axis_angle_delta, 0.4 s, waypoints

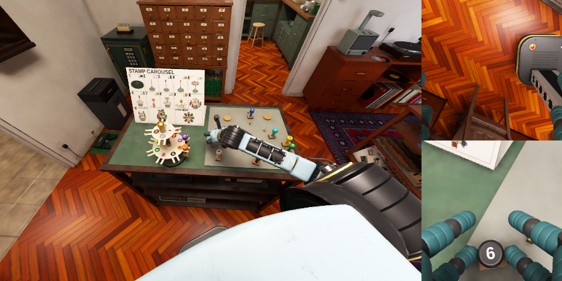R 515 -240 85, 71 -2 -71, -3 -100 0, 28, tips 18 -22 131, 19 22 131, -19 19 131, -19 -22 131. L 292 450 398, 0 0 -100, 0 -100 0, 112, tips 19 66 131, 19 -66 131, -19 -66 131, -19 66 131. Base. Head -26 52. Camera 119 -32 622, 55 -27 -79, -44 -90 0

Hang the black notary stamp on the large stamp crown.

right position: 0.0 0.0 0.0; gripper: 1.5; thumb: 0.0 0.6 -0.1; index: 0.0 -0.6 0.0; middle: 0.0 -0.3 0.0; ring: 0.0 0.6 -0.1
left position: 0.0 0.0 0.0
base: 0.0 0.0 0.0
